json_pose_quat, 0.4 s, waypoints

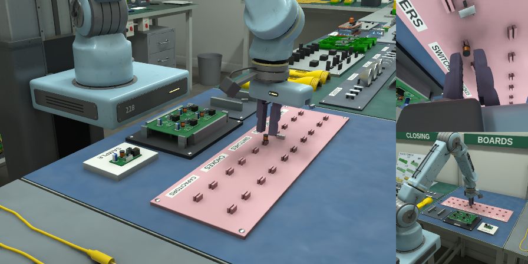R 554 -97 35, -1 -4 -100, 99 -12 0, 13. Base. Camera 841 -764 319, -50 78 -38, 84 54 0
{"arm": {"position": [0.554, -0.097, 0.035], "rotation": [0.012, 0.749, 0.663, -0.016], "gripper": 0.013}, "base": [0.000, 0.000, 0.000]}

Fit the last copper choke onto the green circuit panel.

{"arm": {"position": [0.553, -0.098, 0.027], "rotation": [0.001, 0.705, 0.710, 0.000]}}
